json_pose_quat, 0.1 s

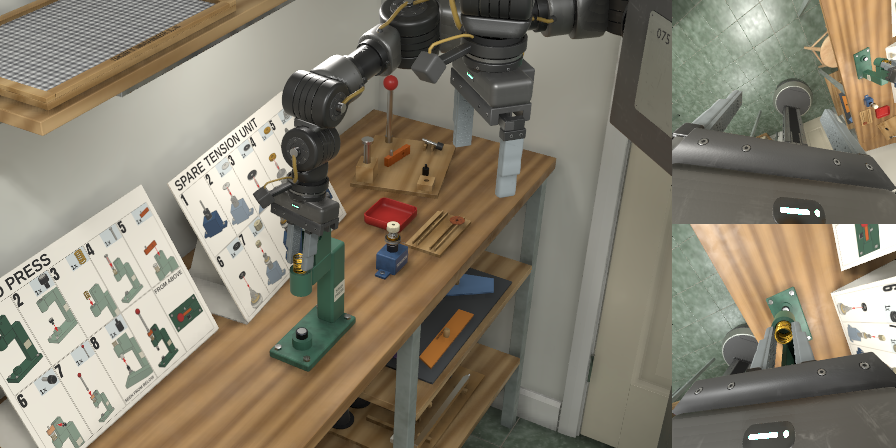R 675 -191 200, 12 7 -99, 53 -85 0, 22. L 576 262 618, 0 0 -100, 0 -100 0, 110. Camera 1035 1192 1189, -25 -80 -54, -96 29 0
{"right": {"position": [0.675, -0.191, 0.200], "rotation": [0.018, -0.959, -0.273, -0.069], "gripper": 0.022}, "left": {"position": [0.576, 0.262, 0.618], "rotation": [0.000, 1.000, 0.000, 0.000], "gripper": 0.110}}

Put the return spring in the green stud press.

{"right": {"position": [0.675, -0.191, 0.199], "gripper": 0.035}, "left": {"rotation": [0.000, 1.000, 0.001, 0.000]}}
